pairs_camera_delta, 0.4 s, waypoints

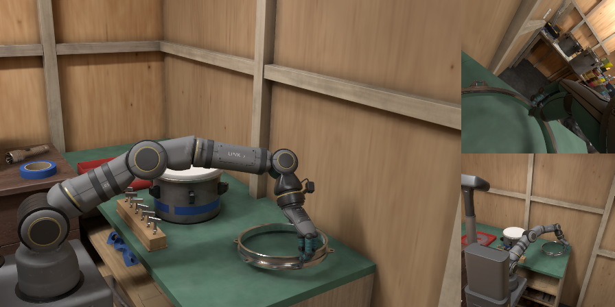R 168 235 1077, -2 95 32, 37 31 -88, 0, tips 13 35 105, 24 44 104, 5 44 105. Base. Camera 618, 2 -95 -32

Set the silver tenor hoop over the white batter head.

position x=-9 y=-63 z=+0 rotation rx=-15.1 ry=+1.7 rz=-5.9 thumb thumb_x=+5 thumb_y=+34 thumb_z=-20 index index_x=-8 index_y=-14 index_z=-7 middle middle_x=-1 middle_y=-16 middle_z=-10 | base forward=+0 left=-1 turn_left=+0.0
